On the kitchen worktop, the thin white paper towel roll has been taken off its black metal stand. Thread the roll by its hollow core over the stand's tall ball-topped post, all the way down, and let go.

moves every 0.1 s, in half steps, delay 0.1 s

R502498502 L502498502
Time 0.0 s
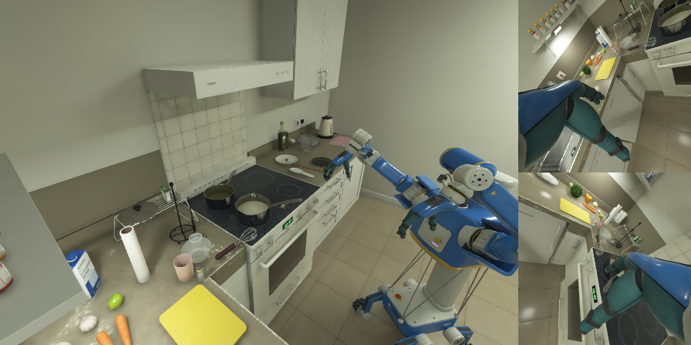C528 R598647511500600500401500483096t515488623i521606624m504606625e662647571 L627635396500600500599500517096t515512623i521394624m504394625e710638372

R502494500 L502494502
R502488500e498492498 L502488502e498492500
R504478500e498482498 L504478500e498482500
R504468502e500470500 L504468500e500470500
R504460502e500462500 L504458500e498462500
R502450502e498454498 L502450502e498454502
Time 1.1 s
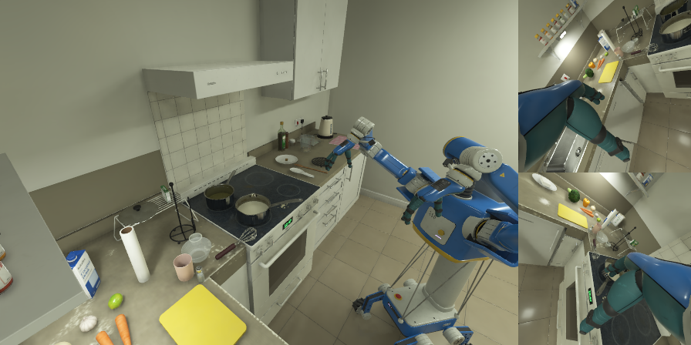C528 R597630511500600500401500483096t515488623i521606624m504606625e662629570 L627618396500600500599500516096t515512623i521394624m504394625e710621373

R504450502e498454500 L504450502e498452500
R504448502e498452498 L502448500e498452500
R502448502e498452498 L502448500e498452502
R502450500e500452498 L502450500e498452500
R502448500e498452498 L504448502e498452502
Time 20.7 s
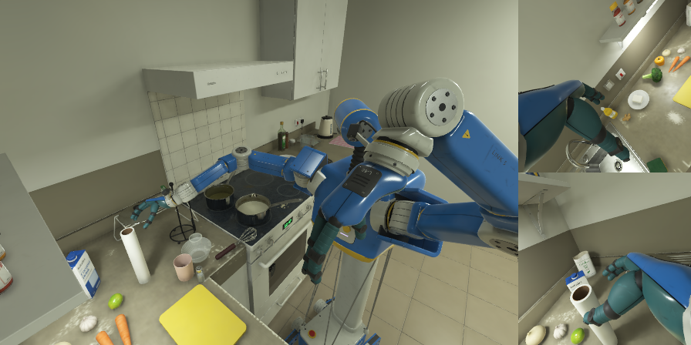C528 R375652439448554434422500562080t515499625i522594625m504594625e478618514 L528567311500600500581500559096t515512623i521394624m504394625e614570326

R489514484t500505501i499496501m500498500
R479528469t500504500i500496500m500496500
R473536460t500502500i500498500m500499500
R473536458t500501500i500498500m500496500e477524447
R478530465t500503500i500496500m500495500
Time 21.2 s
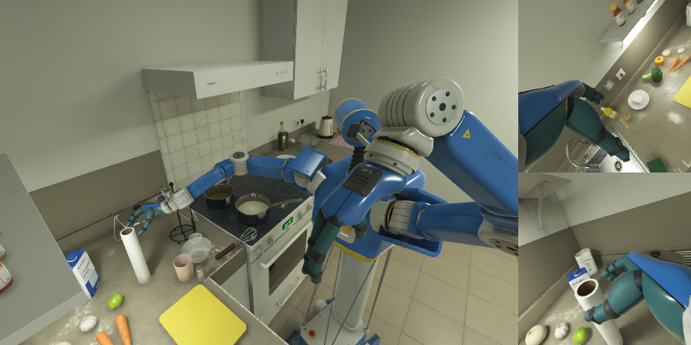C528 R369659432448554434422500562073t515503625i521590626m504591625e474623505 L528567311500600500581500559096t515512623i521394624m504394625e614570326

R484518474
R491514483i500496500m500495500
R496504490t500502500i500497500
Rt500503500
hold
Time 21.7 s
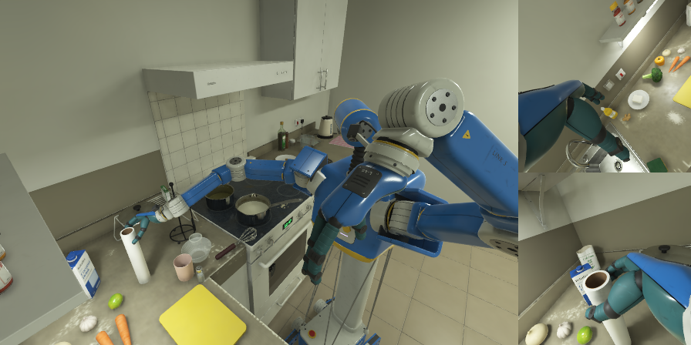C528 R366663428448554434422500562063t515507625i521584626m504585625e472625500 L528567311500600500581500559096t515512623i521394624m504394625e614570326

Rt500508500i500496500m500495500
Rt500510500i500496500
Ri500495500m500495500
Rt500503500i500495500m500495500
Rt500499500i500495500m500499500
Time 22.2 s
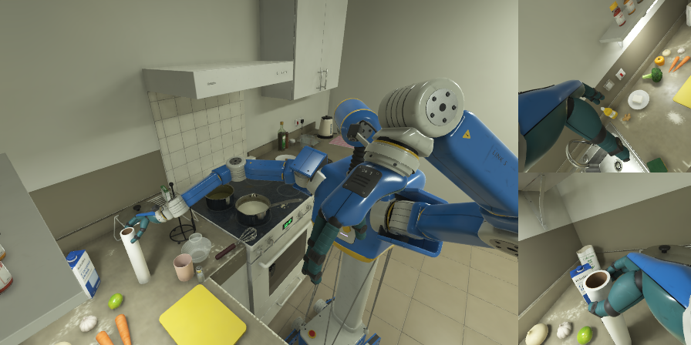C528 R366663428448554434422500562048t515516625i521579626m504579626e472625499 L528567311500600500581500559096t515512623i521394624m504394625e614570326

Rt500502499i500499499
Rt500508498i500498499m500499499
Rt501512498i500496499m500497499
Rt501509499
Rt501509499i500493499m500494499
